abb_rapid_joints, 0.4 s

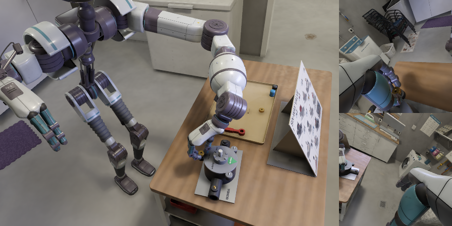R joints 103 94 -42 126 -88 88 -146, 497 -455 1293, 0 0 -100, 100 0 0, 119, tips 21 -14 152, 30 130 154, 6 130 155. L joints 103 25 -87 79 115 -71 -73, 723 -49 921, 1 -1 -100, 49 87 -1, 16, tips 21 -38 154, 34 -75 155, 9 -74 154. Torso joints 464. Base. Camera 1124 -569 1795, -52 49 -69, 76 64 -12
T_ROB_R: MoveAbsJ [103.3,94.1,-42.2,126.4,-88.0,87.7,-146.4], vmax, fine, tool0;
T_ROB_R: g_MoveTo 119.0;
T_ROB_R: Set_thumb [21.3,-13.6,151.9];
T_ROB_R: Set_index [29.9,129.6,153.6];
T_ROB_R: Set_middle [5.8,130.3,154.5];
T_ROB_L: MoveAbsJ [103.2,24.7,-87.1,78.5,115.2,-71.3,-72.6], vmax, fine, tool0;
T_ROB_L: g_MoveTo 15.9;
T_ROB_L: Set_thumb [21.0,-38.4,153.5];
T_ROB_L: Set_index [33.7,-75.1,154.6];
T_ROB_L: Set_middle [8.9,-74.3,154.4];
Set_torso [464.2];
Set_base [0.0,0.0,0.0];

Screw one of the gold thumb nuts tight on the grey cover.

T_ROB_R: MoveAbsJ [103.4,94.3,-42.2,126.4,-87.8,87.6,-146.4], vmax, fine, tool0;
T_ROB_L: MoveAbsJ [104.1,22.1,-87.7,75.0,117.5,-77.3,-80.0], vmax, fine, tool0;
T_ROB_L: g_MoveTo 1.2;
T_ROB_L: Set_thumb [22.7,-51.6,149.4];
T_ROB_L: Set_index [32.1,-68.0,151.9];
T_ROB_L: Set_middle [8.7,-67.5,151.5];
